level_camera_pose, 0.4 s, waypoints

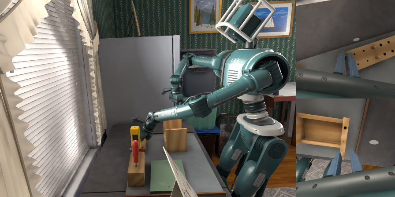R 163 417 1343, -2 100 -1, -36 1 93, 22. L -85 540 1145, -48 83 28, 50 0 87, 6. Base. Camera 1351, -1 23 97, 100 4 0
R541604586498600499464501593022 L479635536452583528550500587006 B500500500

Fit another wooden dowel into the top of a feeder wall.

R520604578483598491459501591022 L482622536451583527548500587000
